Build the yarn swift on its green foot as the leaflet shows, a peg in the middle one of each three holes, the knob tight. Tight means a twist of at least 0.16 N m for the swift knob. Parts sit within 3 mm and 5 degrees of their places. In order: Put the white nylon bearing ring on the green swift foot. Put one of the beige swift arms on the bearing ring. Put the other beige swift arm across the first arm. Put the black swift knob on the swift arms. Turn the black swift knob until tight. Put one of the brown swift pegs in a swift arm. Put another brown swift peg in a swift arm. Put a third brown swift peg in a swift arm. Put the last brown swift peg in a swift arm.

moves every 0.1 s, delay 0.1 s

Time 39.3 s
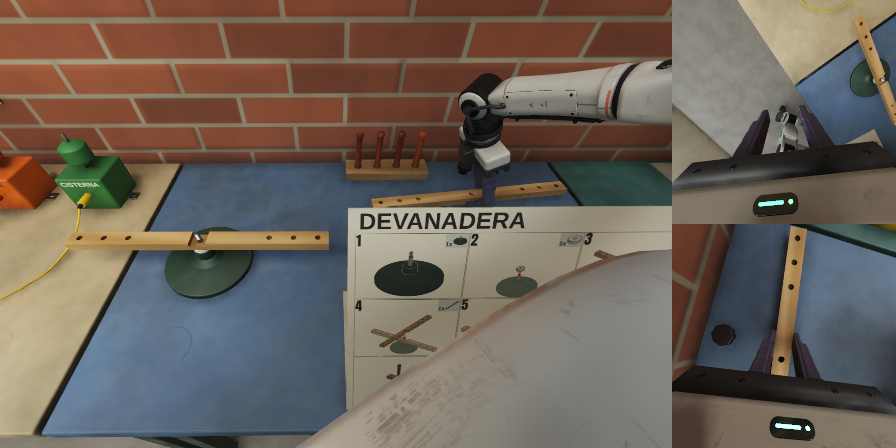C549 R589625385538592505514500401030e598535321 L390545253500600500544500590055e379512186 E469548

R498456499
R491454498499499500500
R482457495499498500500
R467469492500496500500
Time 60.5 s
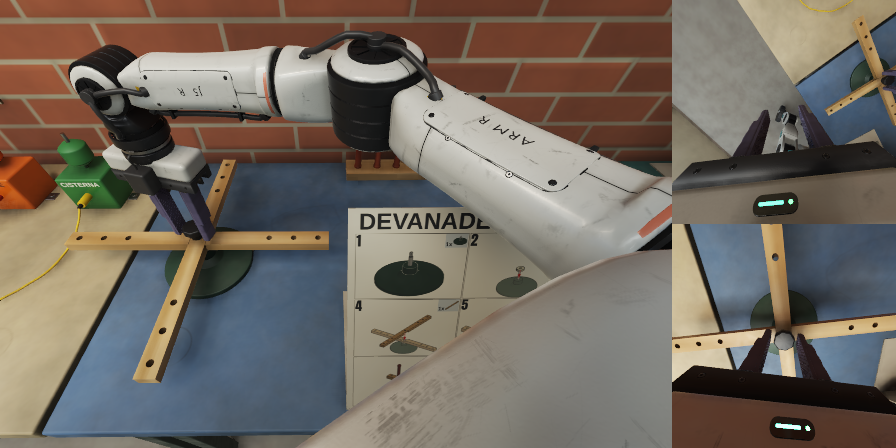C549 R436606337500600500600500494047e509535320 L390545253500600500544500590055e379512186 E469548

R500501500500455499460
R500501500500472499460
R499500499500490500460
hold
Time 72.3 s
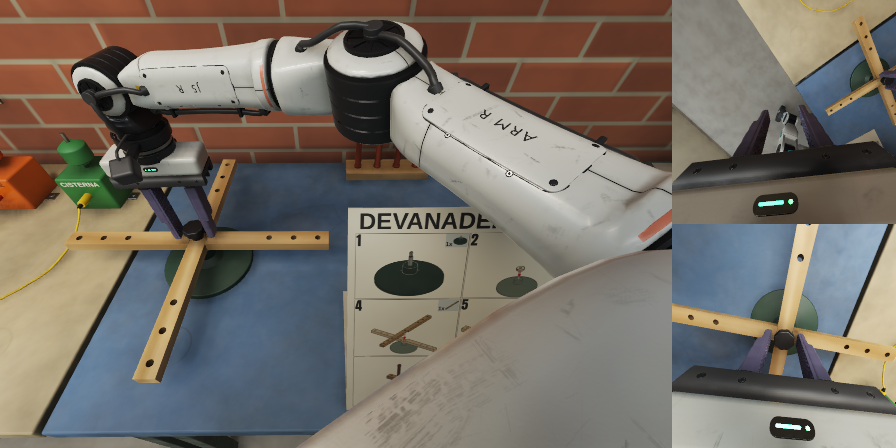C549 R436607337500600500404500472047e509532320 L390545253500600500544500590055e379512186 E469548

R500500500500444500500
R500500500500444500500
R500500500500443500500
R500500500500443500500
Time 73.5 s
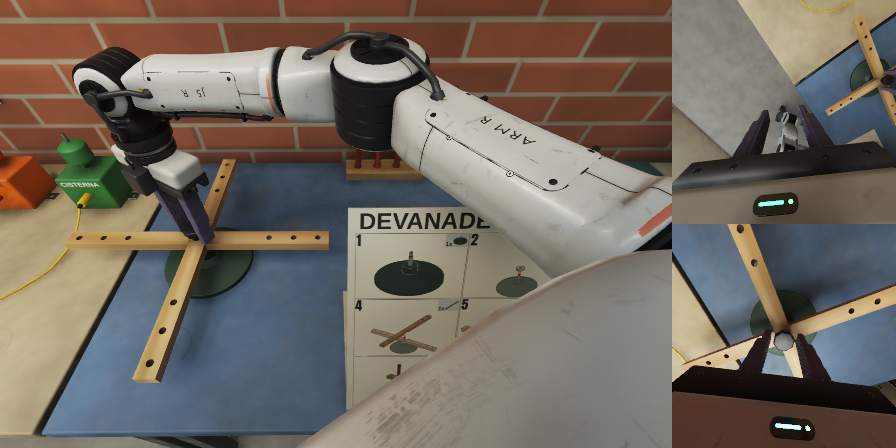C549 R436607337500600501596500471047e509535320 L390545253500600500544500590055e379512186 E469548

R500500500500447500460
R500500500500467500460
R500500500500488500460
R500500500500499500462
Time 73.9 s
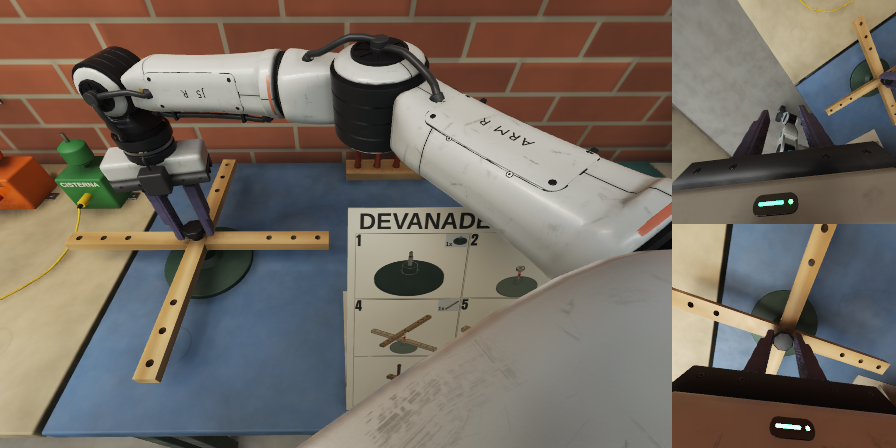C549 R436607337500600501597500522034e509535320 L390545253500600500544500590055e379512186 E469548

R500500500500505500500
R500500500500524500500
R500500500500545500500
R500500500500555500500
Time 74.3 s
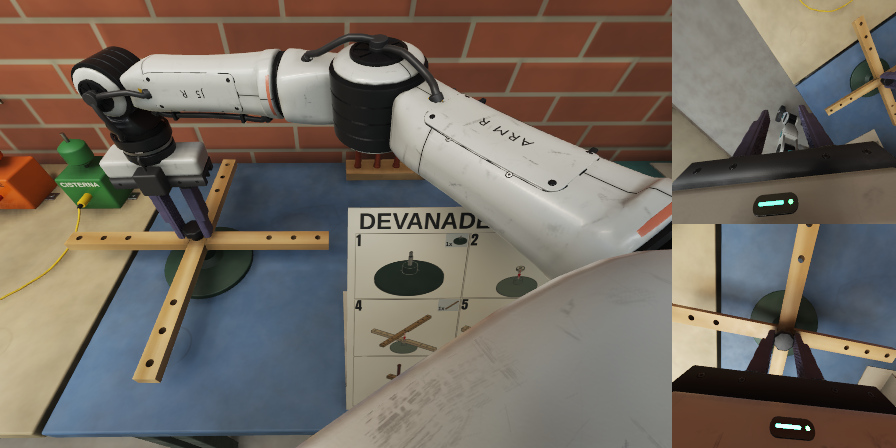C549 R436607337500600501599500487034e509535320 L390545253500600500544500590055e379512186 E469548

R500500500500556500500
R500500500500557500500
R500500500500557500500e500494499
R500500500500557500500
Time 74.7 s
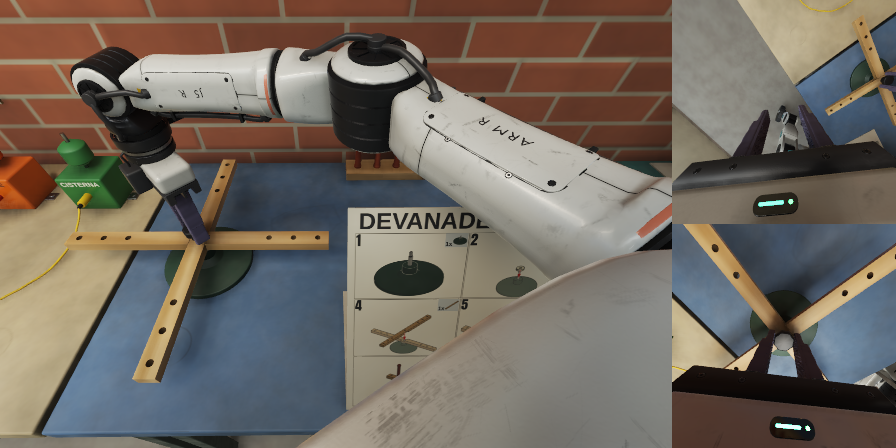C549 R436607337500600500555500417034e509534320 L390545253500600500544500590055e379512186 E469548

R499500500500557500500
R499500500500556501500
R499500501500556501500
R499500501500557500500
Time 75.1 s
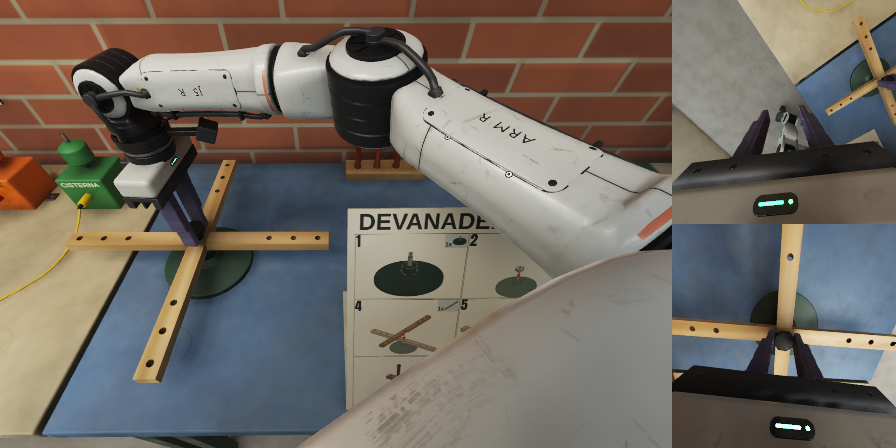C549 R436607337500600500484500401034e509534320 L390546253500600500544500590055e379512186 E469548

R499501501501557500500
R499501501501557501500
R499501502501557500500
R500501502500557500500
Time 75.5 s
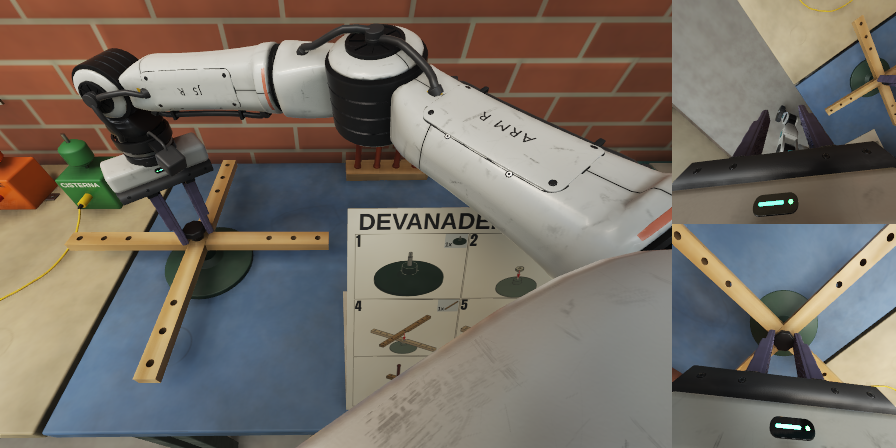C549 R436607337501600500410500457034e508533320 L390546253500600500544500590055e379512186 E469548

R500501502501557500500
R500501502501557500500
R500501502501557500500
R500501502500557500500
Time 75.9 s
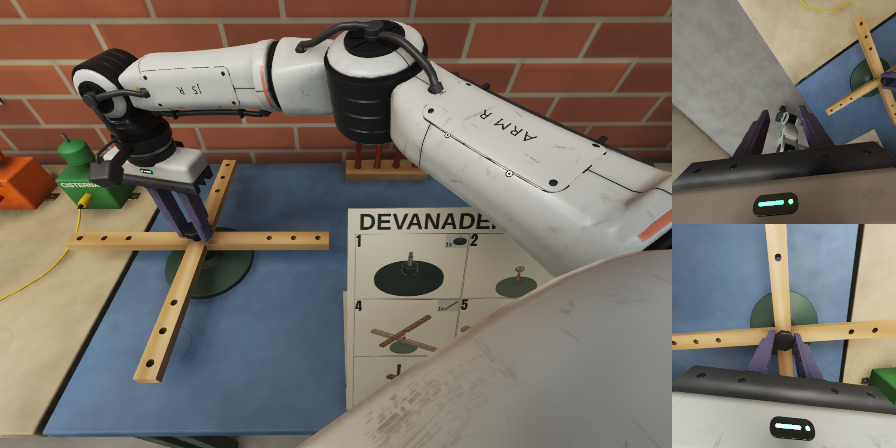C549 R436607337500600500409500540034e508532320 L390546253500600500544500590055e379512186 E469548

R501501502501556500500
R501501502501556500500
R501501502500553500500
R501501501500533500500
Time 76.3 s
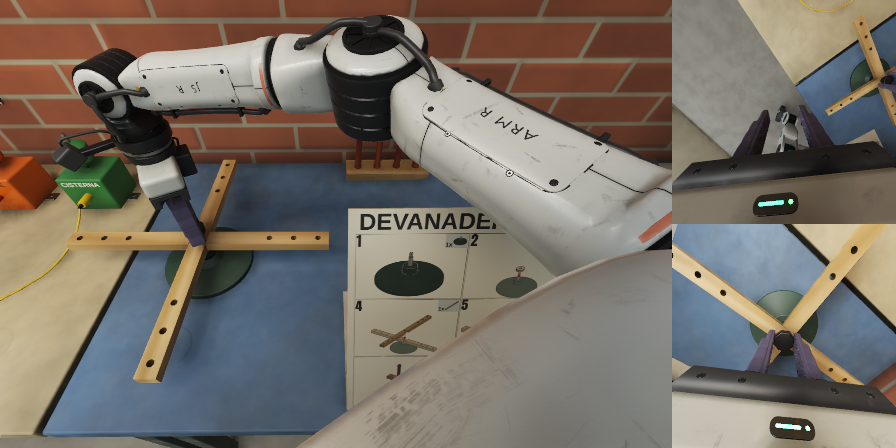C549 R436607337500600500468500595034e509531320 L390546253500600500544500590055e379512186 E469548

R501500501501512500500
hold
hold
R501500501500500499513
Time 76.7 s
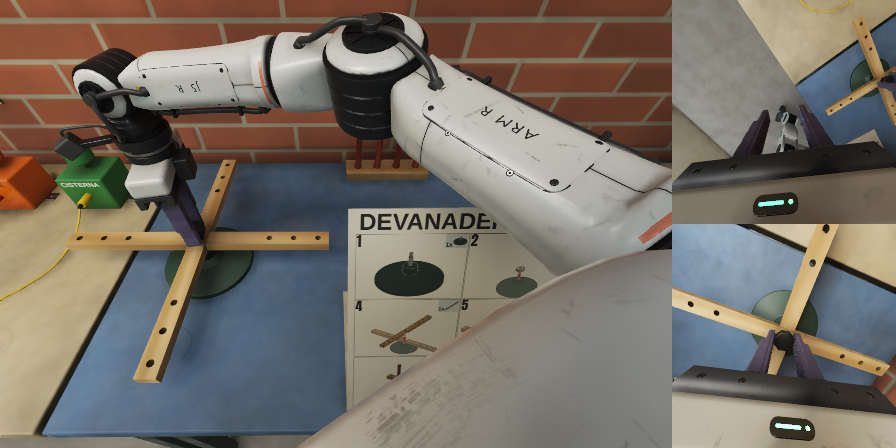C549 R436607337500600500478500598034e509531320 L390546253500600500544500590055e379512186 E469548

hold
hold
hold
hold
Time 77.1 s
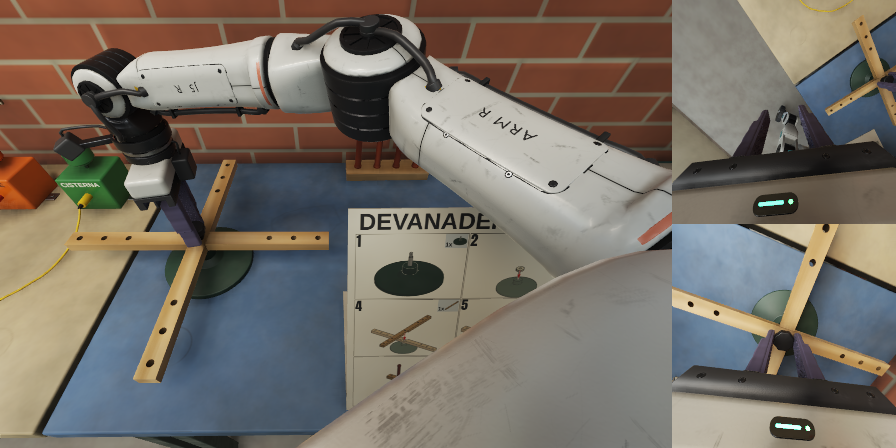C549 R436607337500600500479500598047e508531319 L390546253500600500544500590055e379512186 E469548

hold
R500500499500496500500
R500501500500476500500
R500500500500455500500
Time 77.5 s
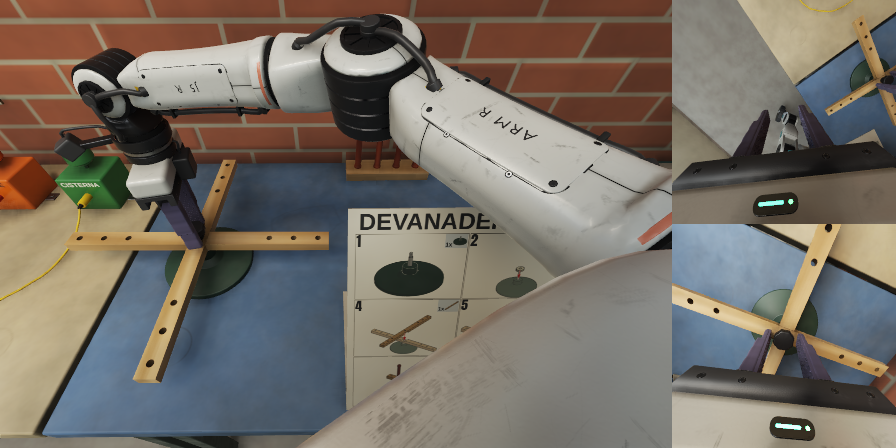C549 R436607337500600500464500593047e508531319 L390546253500600500544500590055e379512186 E469548

R500500500500445500500
R500500500500443500500
R500500500500443500500
R500500500500443500500
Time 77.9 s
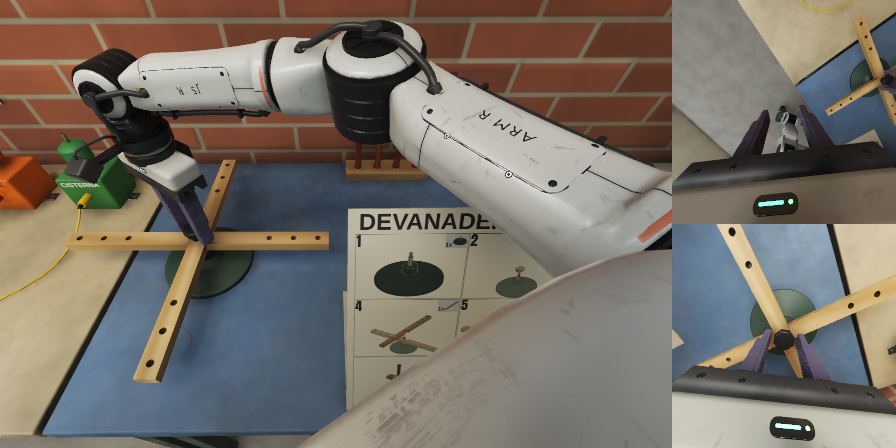C549 R436607337500600500406500535047e509532320 L390546253500600500544500590055e379512186 E469548

R500500500500444500500
R500500500500444500500
R500500500500443500500
R500501500500443500500
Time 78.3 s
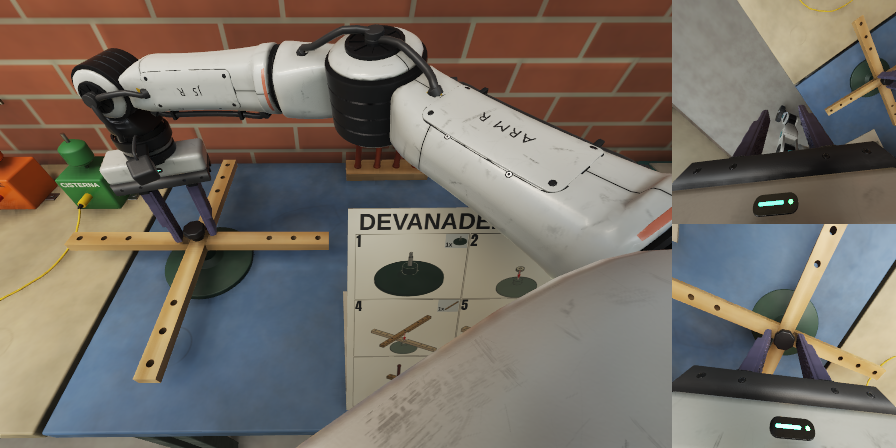C549 R436607337500600500412500452047e509533320 L390546253500600500544500590055e379512186 E469548

R500501500500444500500
R500500500500444500500
R500499500500443500500
R500500500500443500500
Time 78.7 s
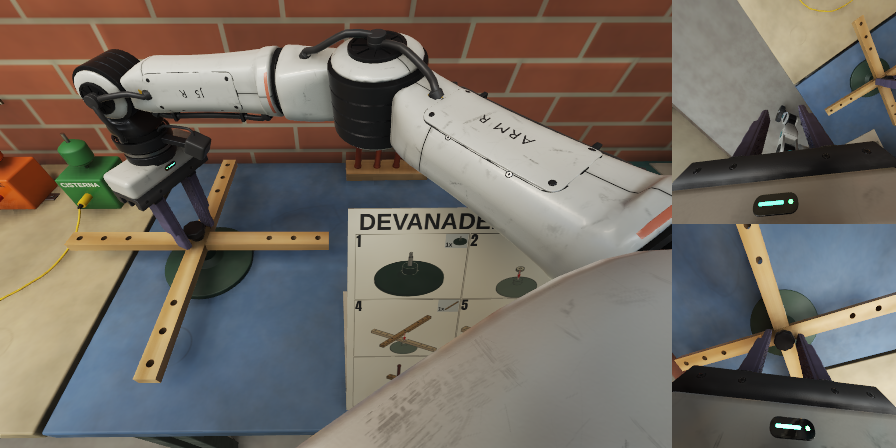C549 R436607337500600500468500405047e509534320 L390546253500600500544500590055e379512186 E469548

R500500500500443500500
R500500500500444499500
R500500500500444499500
R499500500499443500500
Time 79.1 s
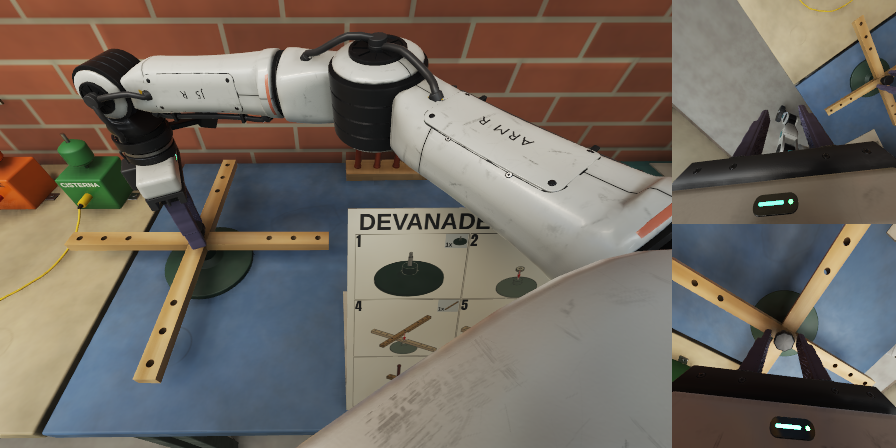C549 R436607337500600501560500420047e509535320 L390546253500600500544500590055e379512186 E469548

R500500500499443500500
R500500500500443500500
R500500500500444500500
R500500500500448500460
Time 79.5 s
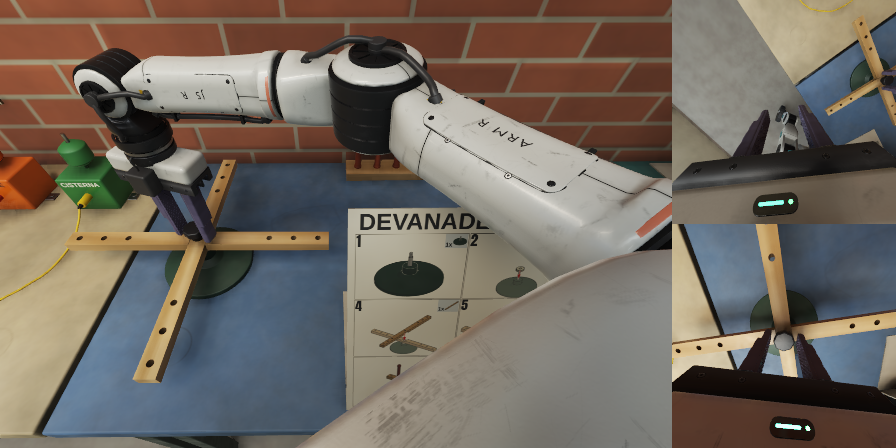C549 R436607337500600500600500492047e509536320 L390546253500600500544500590055e379512186 E469548

R500500500500467500460
R500500500500488500460
hold
R500500500500500500462
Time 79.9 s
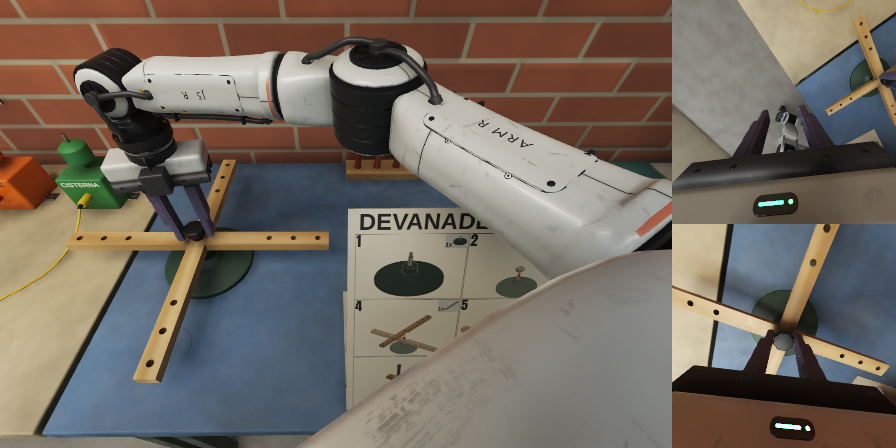C549 R436607337500600500598500522034e509536320 L390546253500600500544500590055e379512186 E469548

hold
R500500500500504500500
R500501500500524500500
R500501500500545500500
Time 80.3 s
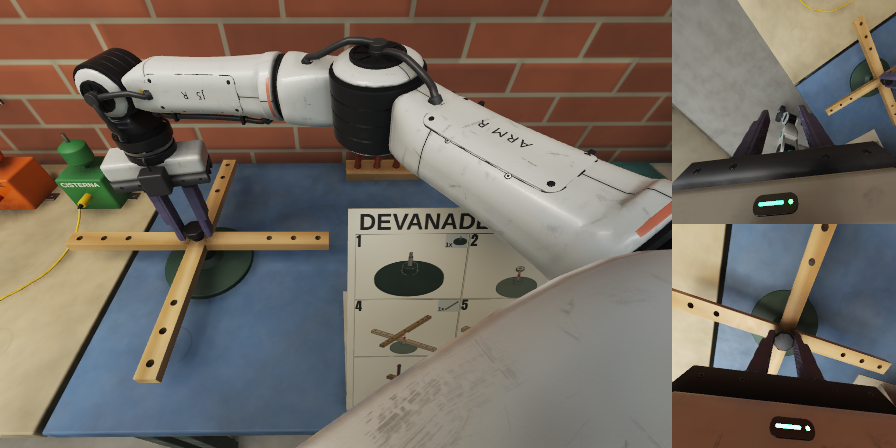C549 R436607337500600500600500507034e509536320 L390546253500600500544500590055e379512186 E469548

R500501500500555500500
R500501500500557500500e498494499
R500501500500557500500
R500501500500556500500
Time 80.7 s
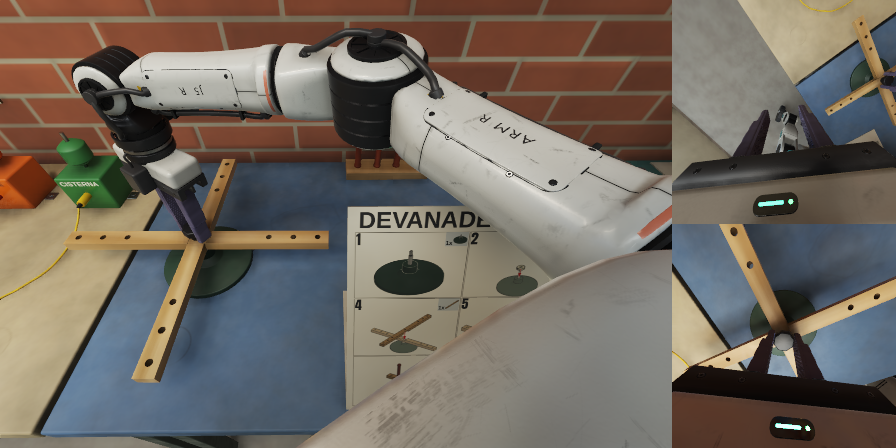C549 R436606337500600500572500430034e509533320 L390544253500600500544500590055e379512187 E469548

R500501500500556500500
R499501500500557500500
R499501500500557500500
R499501501500557500500
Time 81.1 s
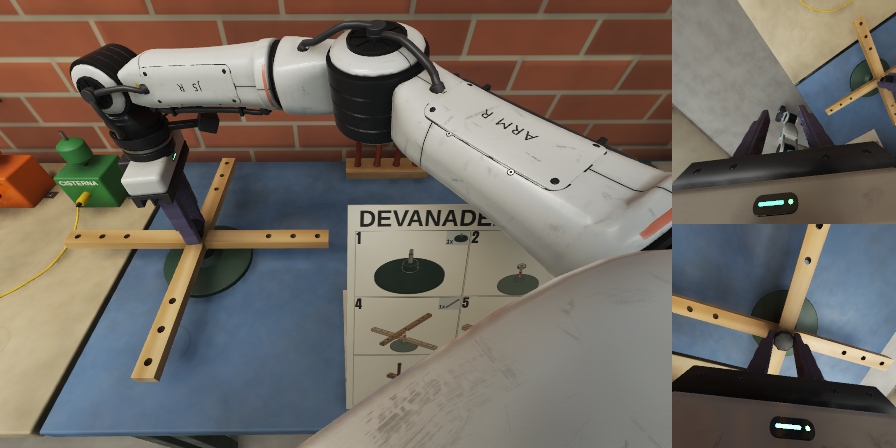C549 R436606337500600500494500400034e509532320 L390544253500600500544500590055e379512187 E469548

R499501501500557500500
R499501501500557500500
R499501501500557500500
R499501502500557500500
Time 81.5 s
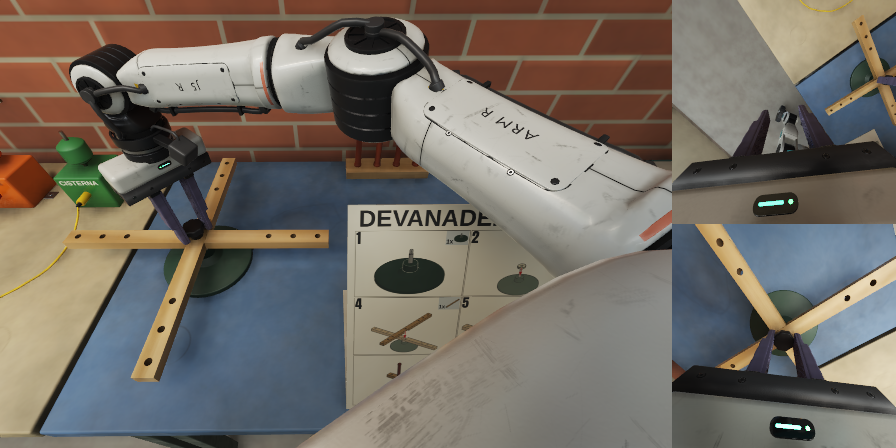C549 R436606337500600500421500439034e509531320 L390544253500600500544500590055e379512187 E469548

R500501502500557500500
R500501502501557500500
R500501502501557500500
R500501502500557500500
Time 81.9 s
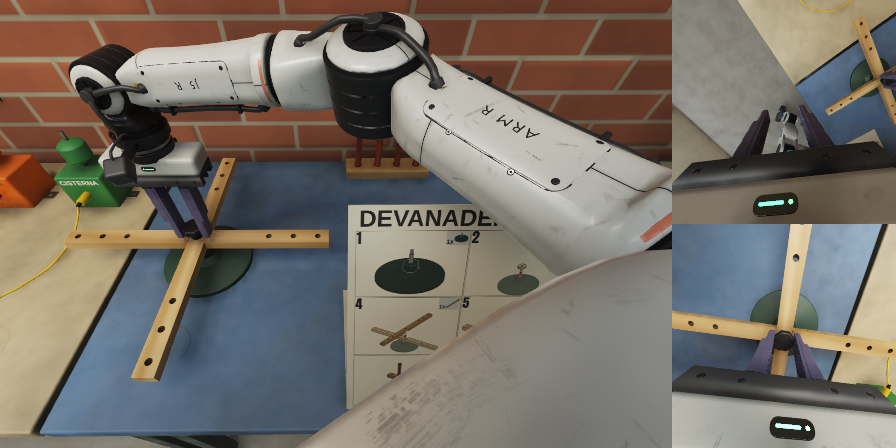C549 R436606337500600500402500520034e509531320 L390544253500600500544500590055e379512187 E469548

R500501502500556500500
R501501502501556500500
R501501502501557500500
R501501502500553500500
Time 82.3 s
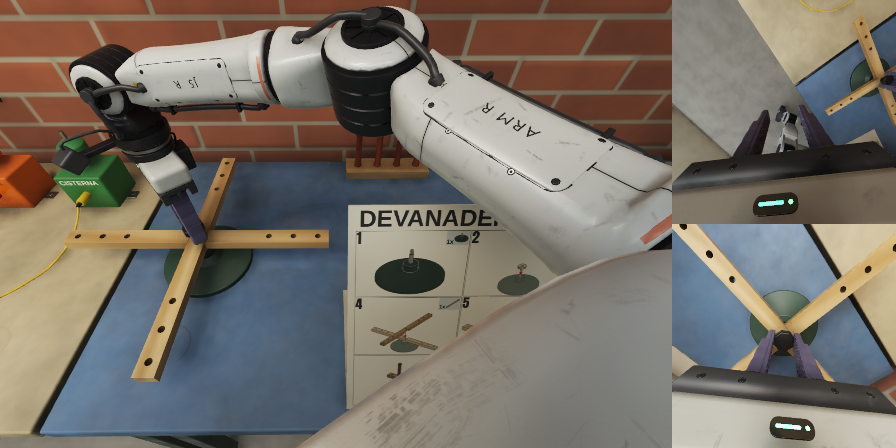C549 R436606337500600500451500587034e509529319 L390544253500600500544500590055e379512187 E469548

R501501501500533500500
R501501501500512500500
hold
hold
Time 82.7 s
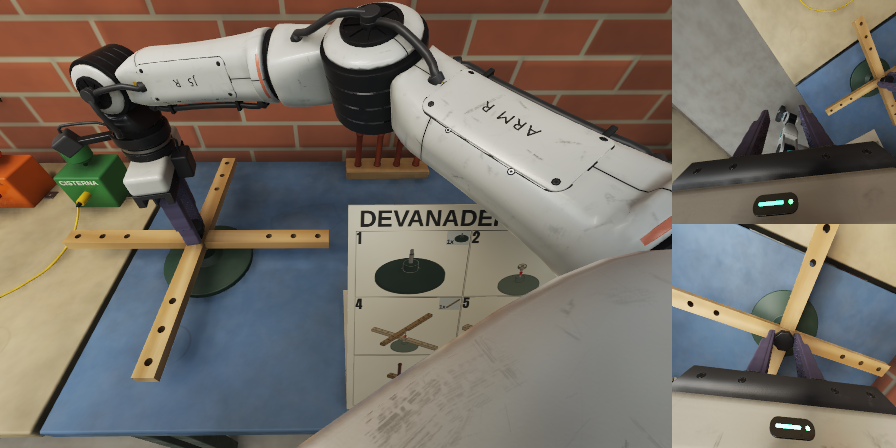C549 R436606337500600500478500598034e508529319 L390544253500600500544500590055e379512187 E469548

R501501501500500499513
hold
hold
hold
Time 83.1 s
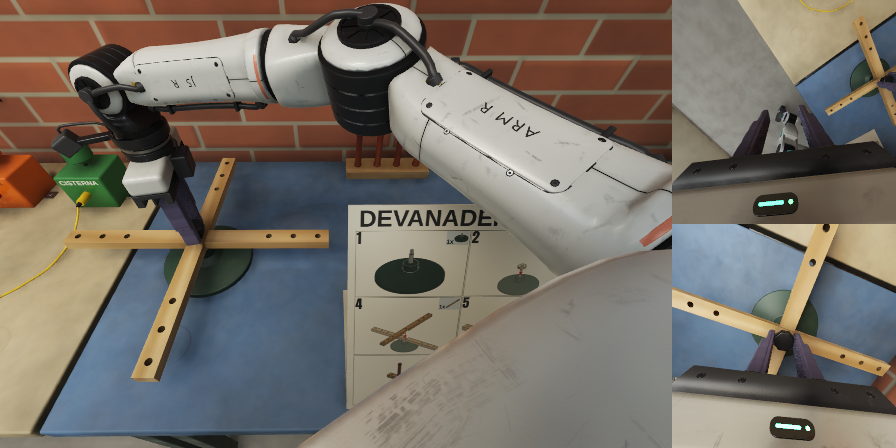C549 R436606337500600500479500598047e508529319 L390544253500600500544500590055e379512187 E469548

hold
hold
R500499499500487500500
R500500500500464500500
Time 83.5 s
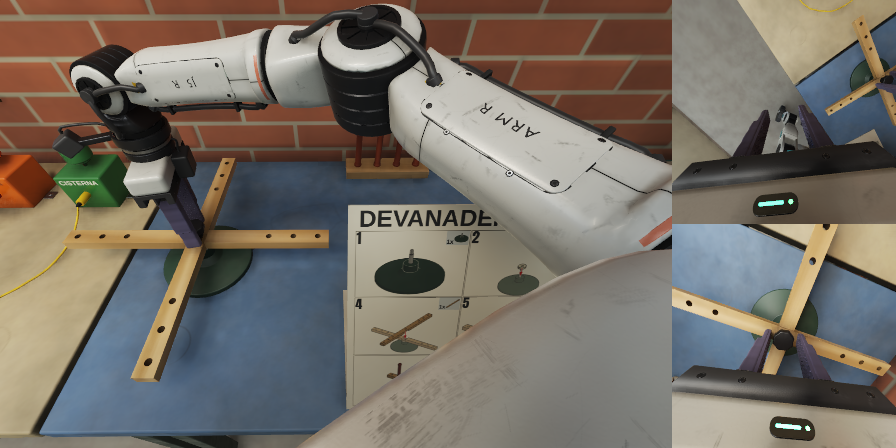C549 R436606337501600500471500596047e508529319 L390544253500600500544500590055e379512187 E469548

R500500500500449500500
R500500500500444500500
R500500500500443500500
R500500500500443500500
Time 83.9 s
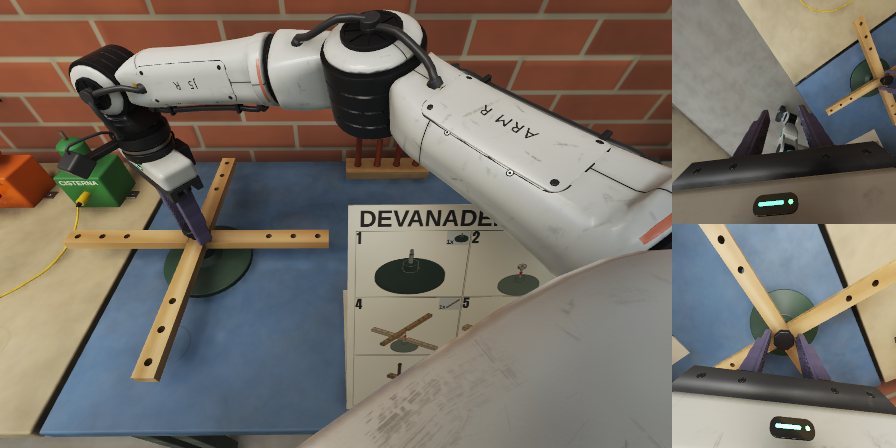C549 R436606337501600500411500545047e508531319 L390544253500600500544500590055e379511187 E469548

R500500500500443500500
R500500500500443500500
R500500500500444500500
R500500500500444500500
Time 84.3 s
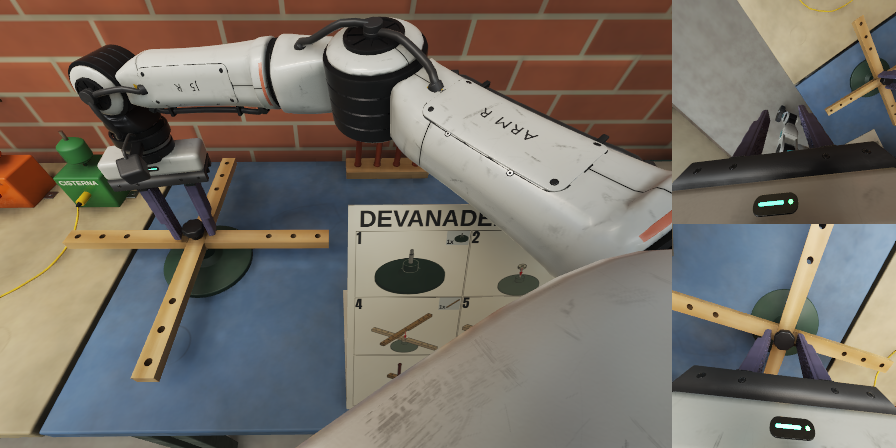C549 R436606337500600500407501462047e509532320 L390544253500600500544500590055e379512187 E469548

R500500501500443500500
R500500501499443500500
R500500500499444500500
R500500499500444500500
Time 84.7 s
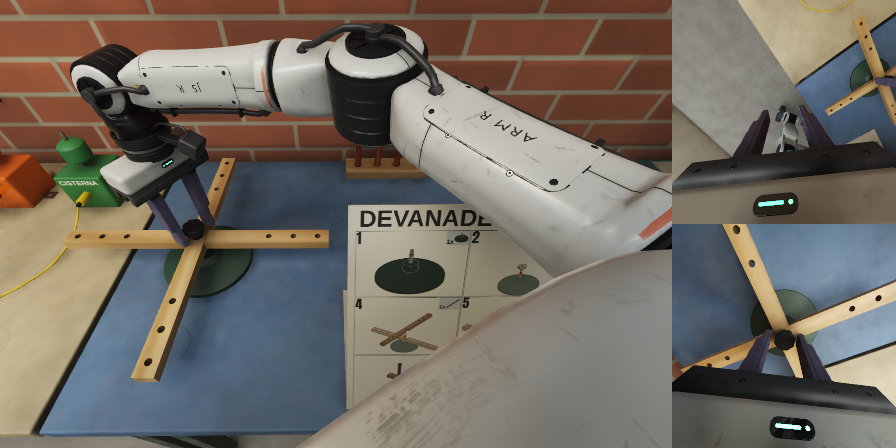C549 R436606337500600500458500409047e509533320 L390544253500600500544500590055e379512187 E469548

R500500500500443500500
R500500500500443500500
R500500500500444500500
R500500500500444500500
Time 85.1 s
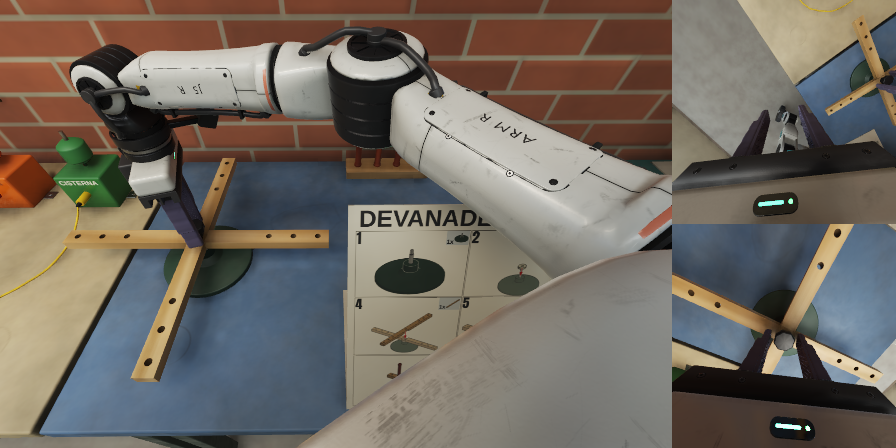C549 R436606337500600500551500414047e509534320 L390544253500600500544500590055e379512187 E469548

R500500500500443500500
R500500500500443500500
R500500500500443500500
R500500500500444499500
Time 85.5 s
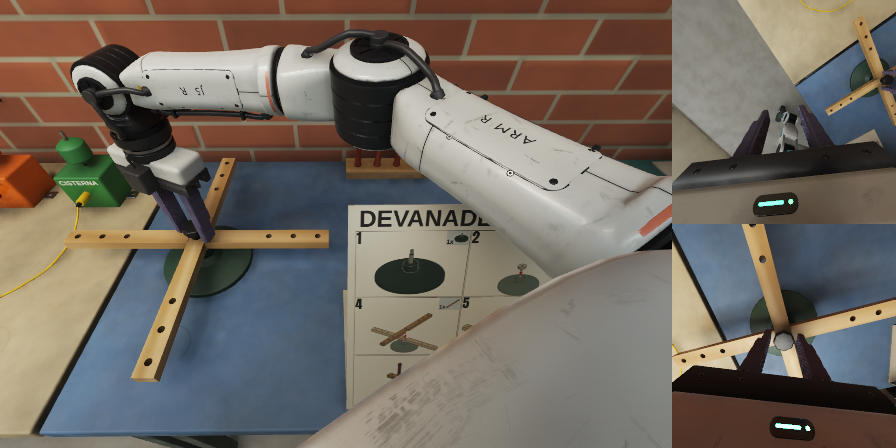C549 R436606337500600500598500482047e510535320 L390544253500600500544500590055e379512187 E469548

R500500500500457499460
R500500500500479500460
R500500500500494500460
R500500500500499500460
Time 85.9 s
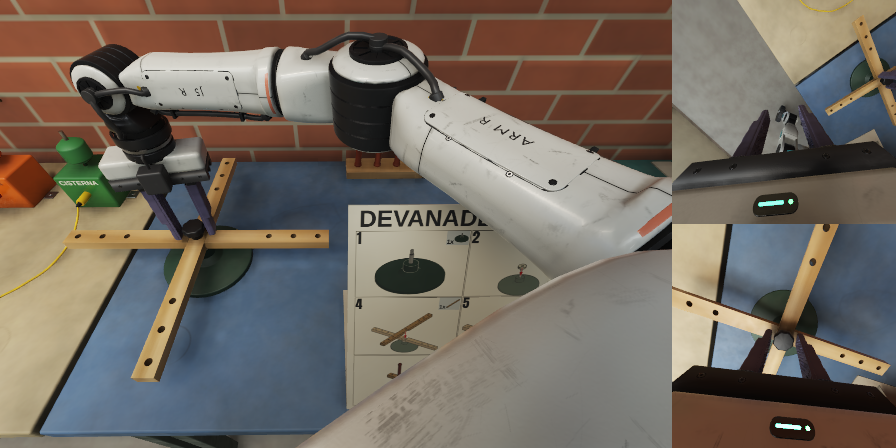C549 R436606337500600500597500522035e509535320 L390544253500600500544500590055e379511187 E469548

R500500500500501500490
R500500500500501500490
R500500500500512500490
R500500500500534500500
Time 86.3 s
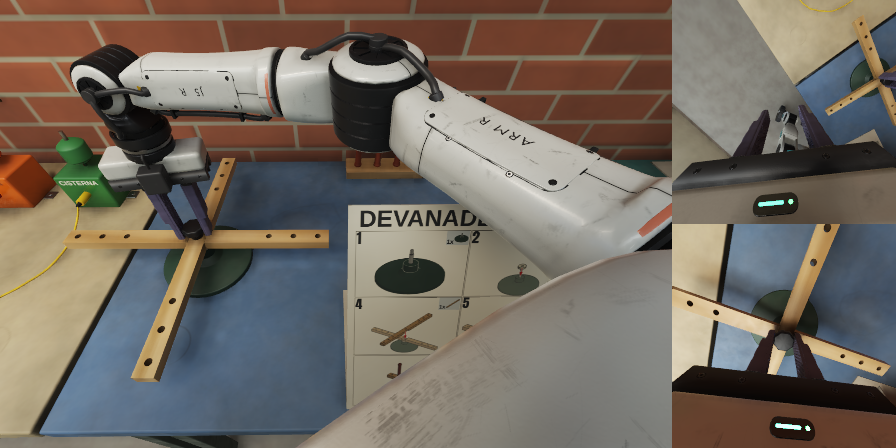C549 R436606337500600500599500515034e509535320 L390544253500600500544500590055e379511187 E469548

R500500500500549500500
R500500500500553500500
R500500500500554500500
R500500500500554500500e500494499
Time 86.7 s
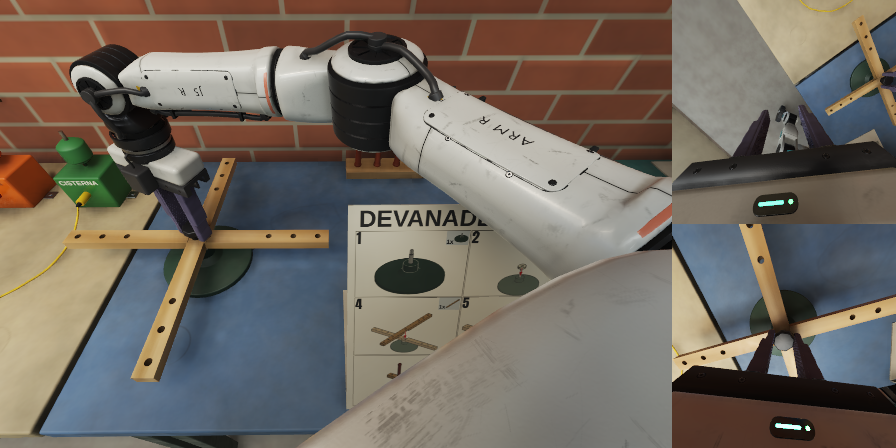C549 R436606337500600500581500442034e509535320 L390544253500600500544500590055e379512187 E469548

R500500500500554500500 Le501498499
R500500500500554500500
R500500500500554500500
R499500501500554500500
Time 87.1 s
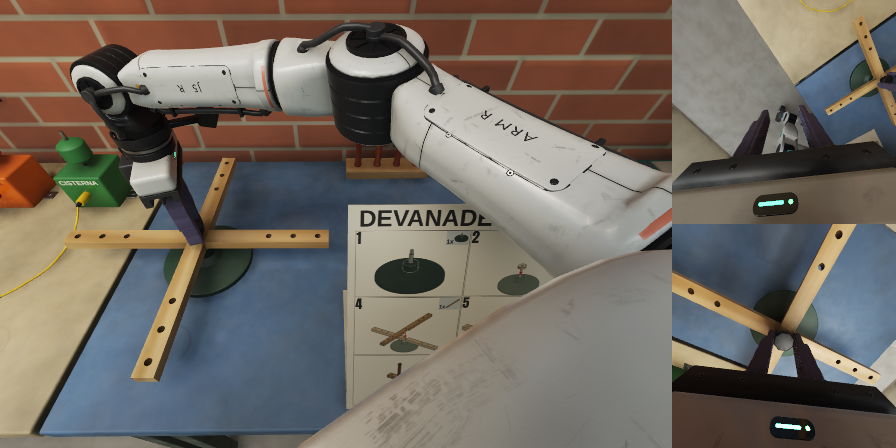C549 R436606337500600500523500403034e509533320 L390544253500600500544500590055e379511186 E469548

R499500501500554500500
R499500501501554500500
R499500501501554500500
R500500501500554500500
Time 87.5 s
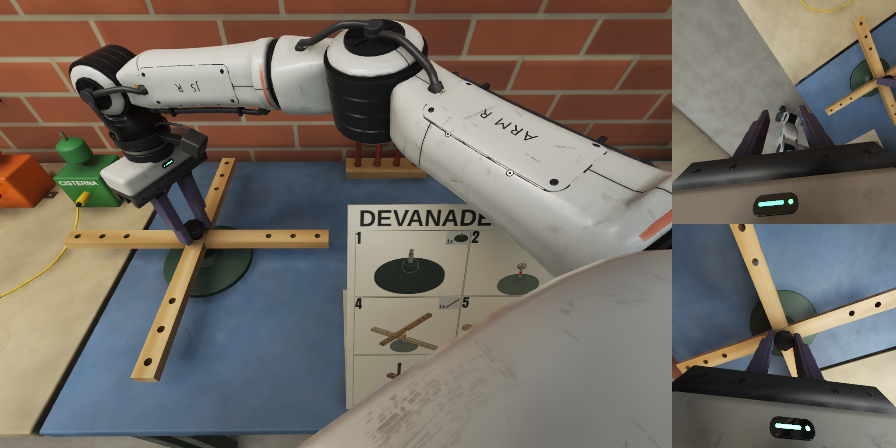C549 R436606337500600500445500416034e509532320 L390544253500600500544500590055e379511186 E469548

R500501501501554500500
R500501502501555500500
R500501502500555500500
R500501502501554500500
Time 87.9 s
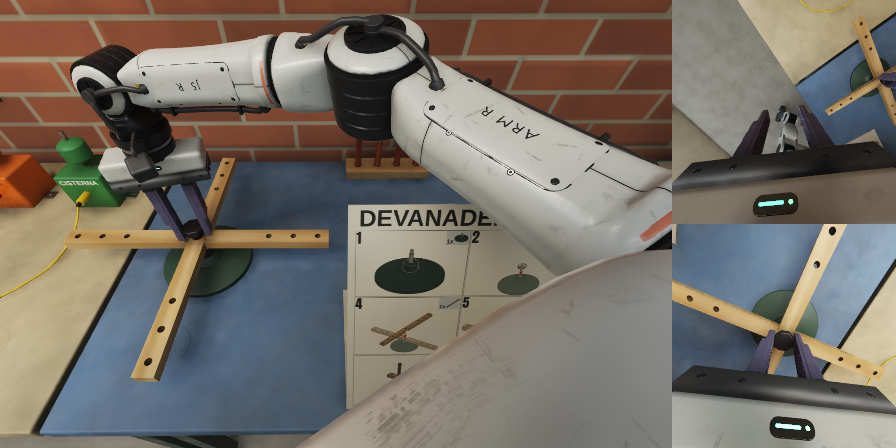C549 R436606337500600500400500493034e509531320 L390544253500600500544500590055e379511186 E469548

R500501502501554500500
R500501502500554500500
R500501502500542500500
R501500502500520500500
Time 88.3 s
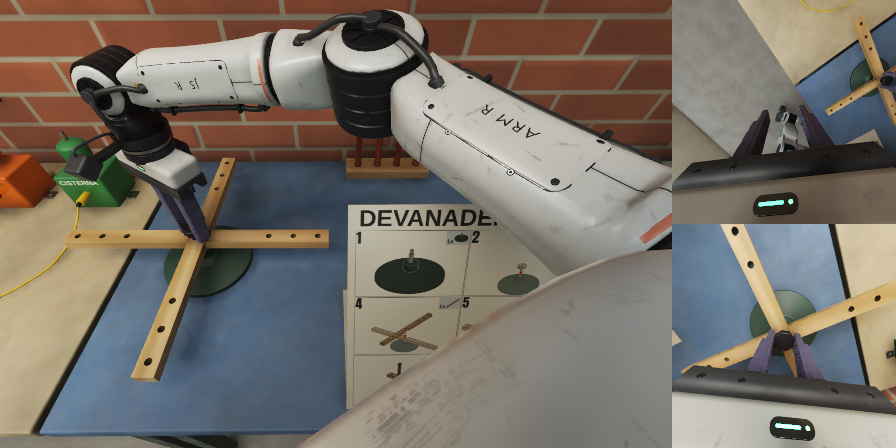C549 R436606337500600500422500562034e508530320 L390544253500600500544500590055e379511186 E469548

hold
hold
R501501502500519500500
R501501502500534500500
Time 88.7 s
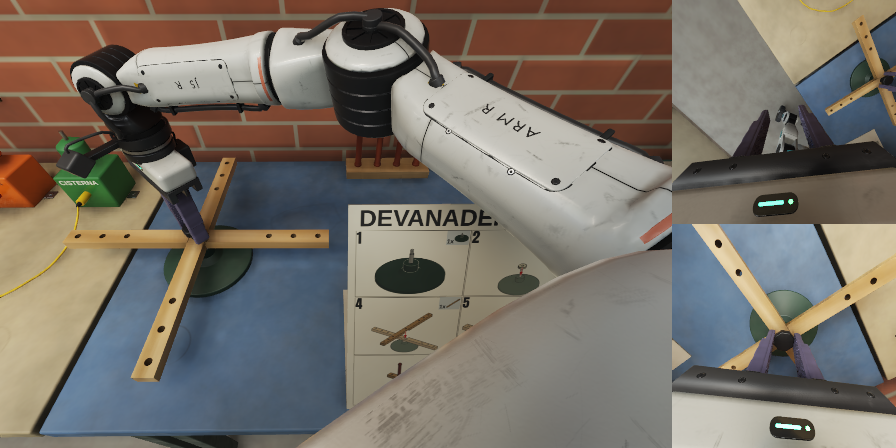C549 R436606337500600500432500574034e509530320 L390544253500600500544500590055e379511186 E469548

R501501501500525499500
R501501501500510499500
hold
hold
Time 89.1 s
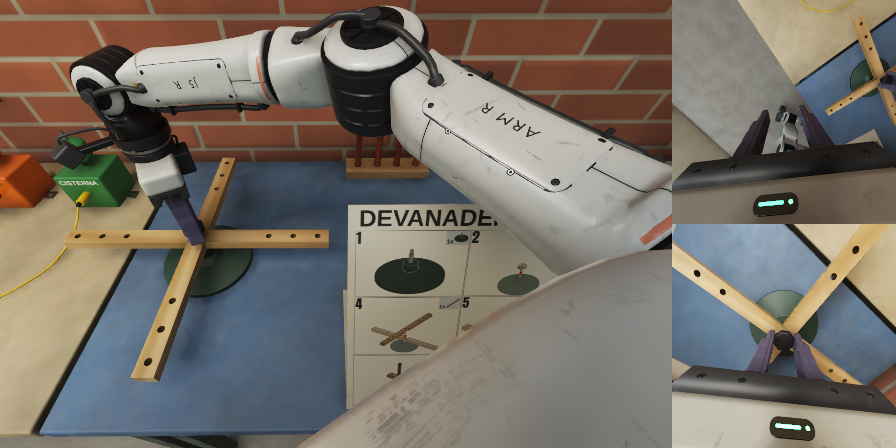C549 R436606337500600500450500587034e508530319 L390544253500600500544500590055e379511186 E469548

R501500501500501500522
hold
hold
hold
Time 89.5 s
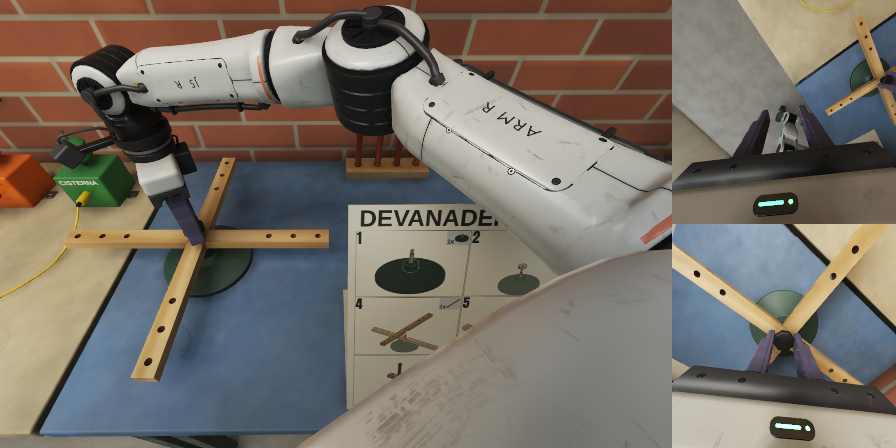C549 R436606337500600500450500587034e509530319 L390544253500600500544500590055e379511186 E469548

hold
hold
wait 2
R500491500
R501480500500498500500
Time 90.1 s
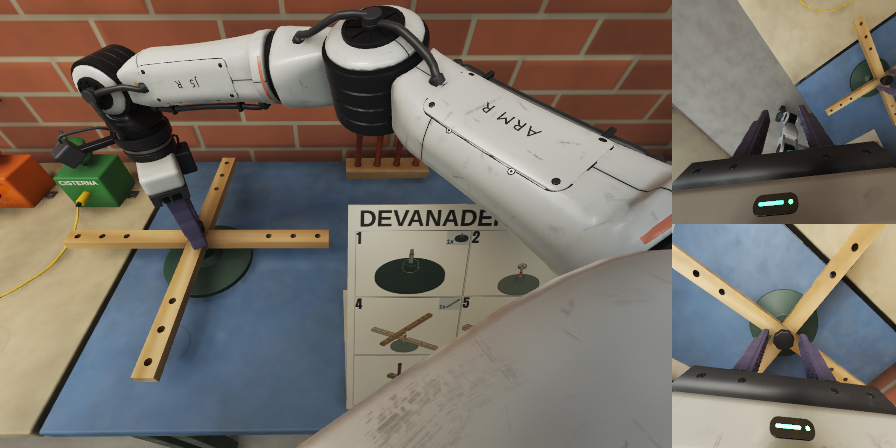C549 R436606337500600500451500587056e509529319 L390544253500600500544500590055e379511186 E469548

R506470501499494500500
R512468503498488500486
R521479505497479500500
R528493506495472501500
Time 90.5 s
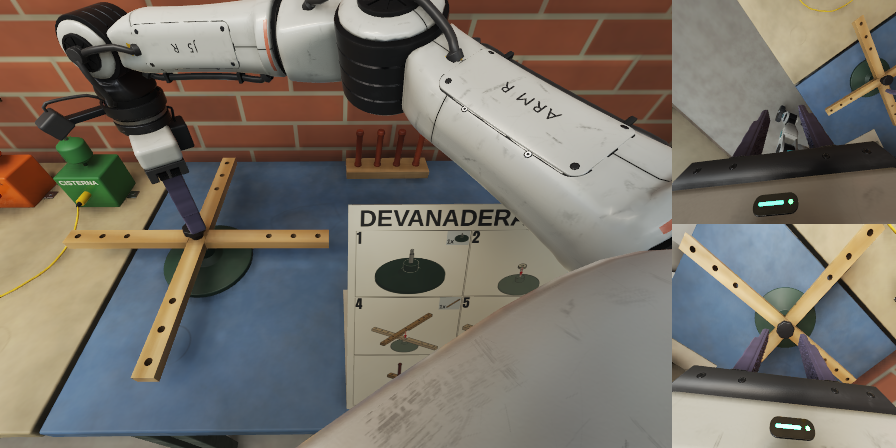C549 R440594338500600498439501579056e514523322 L390544253500600500544500590055e379511186 E469548

R531499507494469501500
R531500507494469500500
R531500506494469500500
R531499506494469501500
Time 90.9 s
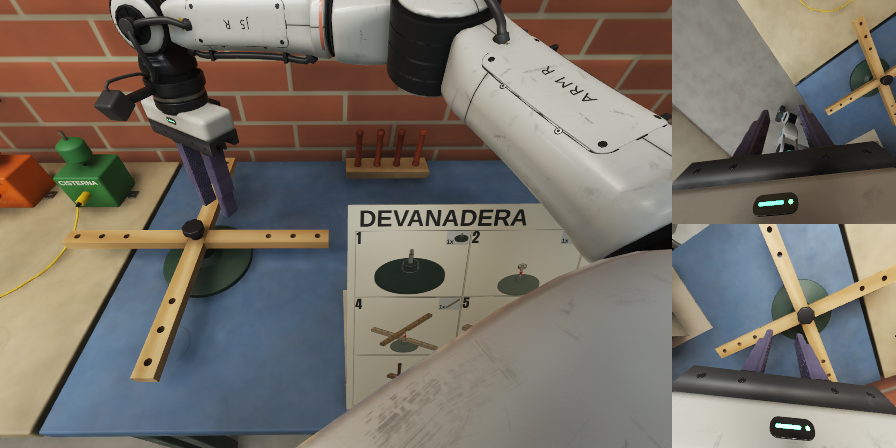C549 R453593341501600490410505544042e526524328 L390544253500600500544500590055e379511186 E469548

R532499507495469501500
R532499507495469501500
R532499507495469501500
R532499508494469500500
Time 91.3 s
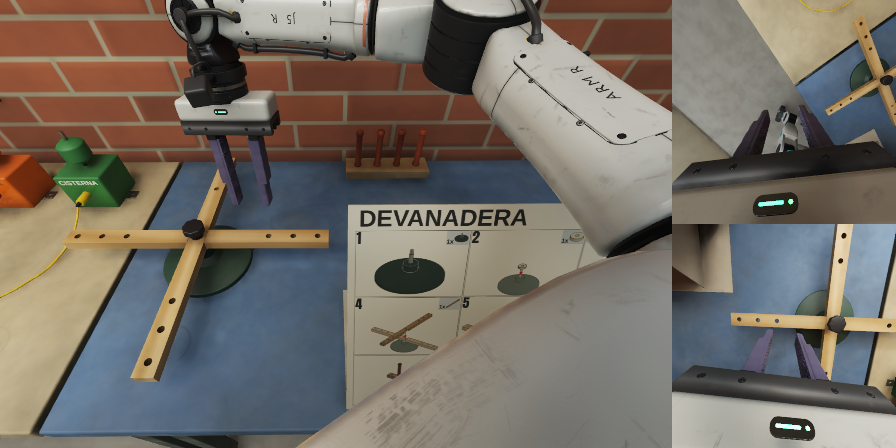C549 R465593344505599485400505503042e533525331 L390544253500600500544500590055e379511186 E469548

R532499509494468500500
R531499510495468500500
R529499513496469499500
R526500516496469498500
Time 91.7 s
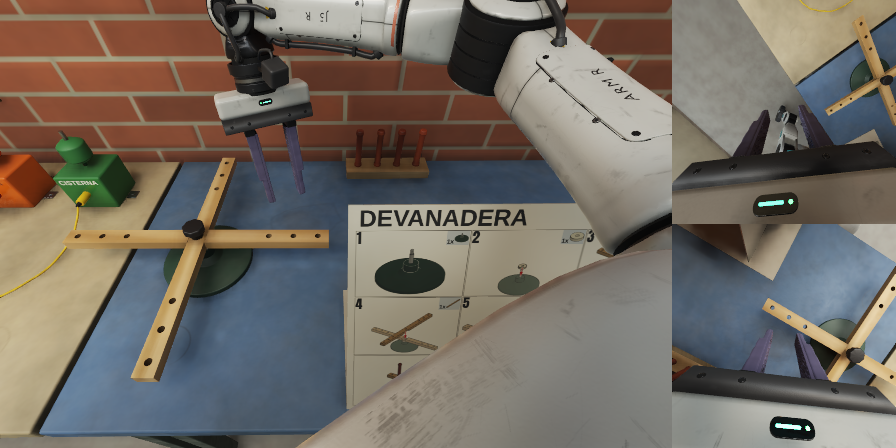C549 R481592349514597481413503451042e541527333 L390544253500600500544500590055e379511186 E469548

R522500521497469497500
R520499525498468496500
R518498528499468495500
R515498531500469494500
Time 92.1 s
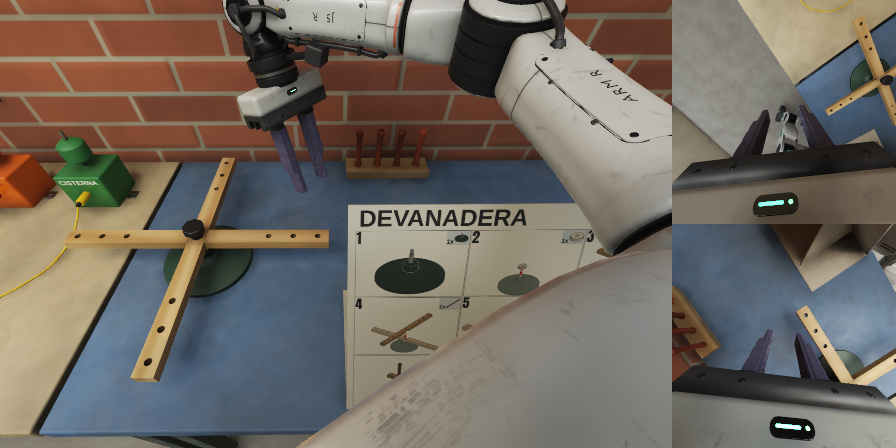C549 R490592359527595486445503417042e538527332 L390544253500600500544500590055e379511186 E469548

R513499532500469494500
R514499533500468494500
R514499533500468495500
R513498533500469495500
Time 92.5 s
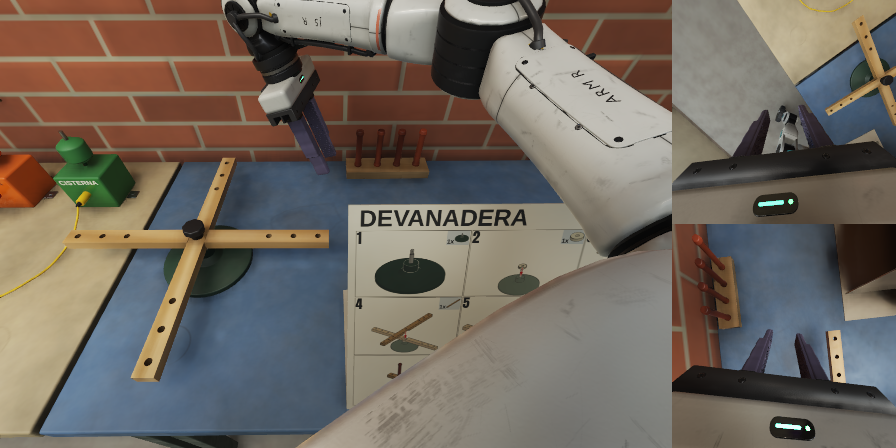C549 R497591373538593501490506401042e534526331 L390544253500600500544500590055e379511186 E469548

R512498533501469495500
R511499534501468495500
R512499534500468494500
R512500534500469494500
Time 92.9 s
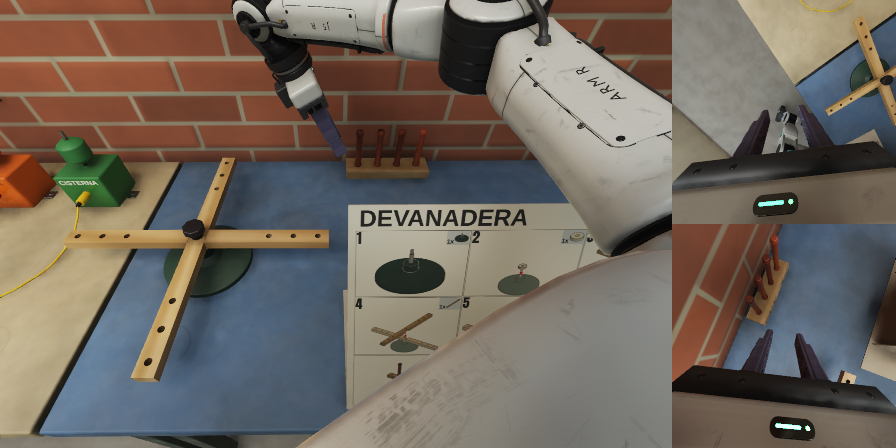C549 R501591385540590518531505405042e537526332 L390544253500600500544500590055e379511186 E469548

R512504533500471495500
R513509531500474496500
R511514523500483497500
R508515515500492498500
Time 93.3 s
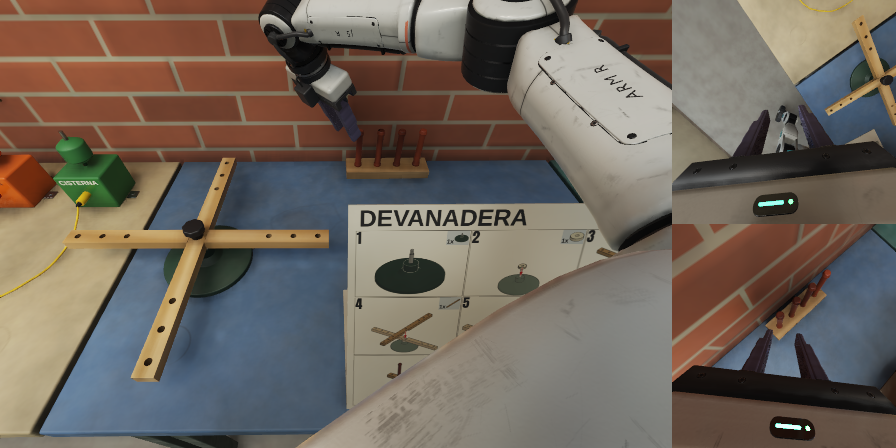C549 R507593401535587535571501429042e544527333 L390544253500600500544500590055e379511186 E469548

R504509507
hold
hold
hold
